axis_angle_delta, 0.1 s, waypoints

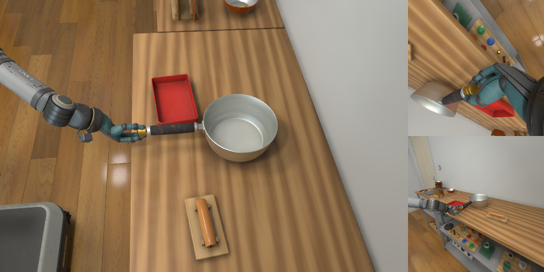R 660 21 69, 100 0 0, 0 13 -99, 19, tips 13 18 105, 20 50 106, 5 49 105. Base. Camera 736 -580 868, 9 58 -81, 99 -11 4

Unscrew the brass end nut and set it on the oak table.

position: 0.0 0.2 0.1; rotation: -1.00 -0.01 -0.02 17.4; gripper: 0.5; thumb: 0.0 1.7 -0.4; index: -0.2 -0.9 -0.3; middle: 0.0 -0.6 -0.3
base: -0.1 0.0 0.0
